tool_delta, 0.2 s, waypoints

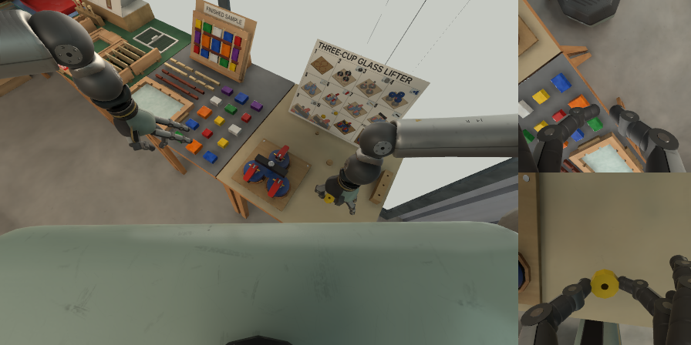R 243 646 206, 0 100 1, 94 0 -35, 27, tips 0 -23 144, 23 82 144, 0 22 146, -23 82 143. L -314 504 327, 0 100 0, -95 0 -31, 10, tips 0 15 145, 23 -102 129, 0 -13 146, -23 -102 129. Base. Camera 726, 0 91 42, 100 0 0

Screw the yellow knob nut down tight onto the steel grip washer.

R510448482500500474485t500510497i500500500m500484495r500496501 L500500500500500500501t500500499i500499500m500500500r500500500 B500500500
